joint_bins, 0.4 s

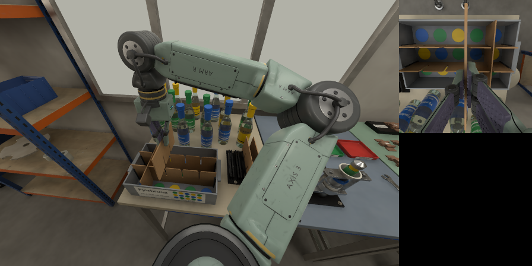R joints 42 116 -61 117 -50 102 -94, 525 155 203, -6 -1 -100, 1 100 -1, 2. Torso joints 611. Base. Head 6 42. Camera 240 9 507, 74 8 -67, 11 -99 0

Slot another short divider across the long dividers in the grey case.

125 129 126 127 128 127 129 0 128 128 128 128 128 128
